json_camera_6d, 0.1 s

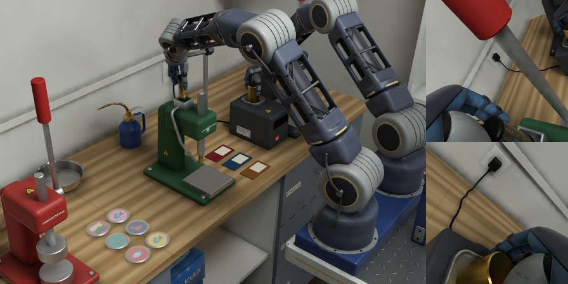R 139 -181 2022, -1 84 54, -46 -48 74, 39, tips 13 13 104, 18 64 105, 3 66 106, -11 58 102. L -86 -174 1699, 13 82 56, 26 52 -81, 19, tips 13 -22 104, 18 -53 105, 3 -55 106, -10 -49 102. Camera 1982, 1 -84 -53
{"right": {"position": [0.139, -0.181, 2.022], "rotation": [-0.887, 0.240, -0.395, -0.462, -0.481, 0.745], "gripper": 0.039, "thumb": [0.013, 0.013, 0.104], "index": [0.018, 0.064, 0.105], "middle": [0.003, 0.066, 0.106], "ring": [-0.011, 0.058, 0.102]}, "left": {"position": [-0.086, -0.174, 1.699], "rotation": [0.956, -0.251, 0.151, 0.264, 0.517, -0.814], "gripper": 0.019, "thumb": [0.013, -0.022, 0.104], "index": [0.018, -0.053, 0.105], "middle": [0.003, -0.055, 0.106], "ring": [-0.010, -0.049, 0.102]}}

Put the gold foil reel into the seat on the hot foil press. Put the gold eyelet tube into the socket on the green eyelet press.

{"right": {"position": [0.138, -0.181, 2.021], "rotation": [-0.887, 0.240, -0.395, -0.462, -0.481, 0.745], "gripper": 0.050, "thumb": [0.013, 0.006, 0.104], "index": [0.018, 0.072, 0.105], "middle": [0.003, 0.073, 0.106], "ring": [-0.010, 0.069, 0.102]}, "left": {"position": [-0.085, -0.171, 1.702], "rotation": [0.956, -0.251, 0.151, 0.264, 0.517, -0.814], "gripper": 0.004, "thumb": [0.014, -0.033, 0.101], "index": [0.018, -0.048, 0.104], "middle": [0.004, -0.049, 0.103], "ring": [-0.010, -0.049, 0.102]}}
